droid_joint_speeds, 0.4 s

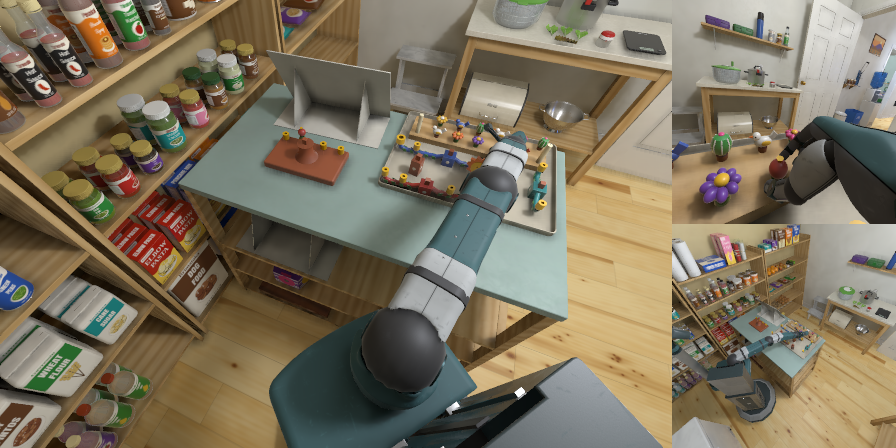R joints 64 82 36 4 42, 473 -758 51, 55 -22 -80, -11 -98 19, 20, tips 15 22 124, 15 71 125, 6 44 74. Torso joints 687. Base. Head -29 54. Camera 4 138 768, 51 -28 -81, -48 -88 0

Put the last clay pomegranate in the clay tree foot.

[0.00, 0.00, 0.00, 0.00, 0.00, 0.91, 0.000, 0.014, 0.000, 0.000, -0.015, 0.000, 0.000, 0.000, 0.000, 0.000, 0.000, 0.000, 0.000, 0.00, 0.00]
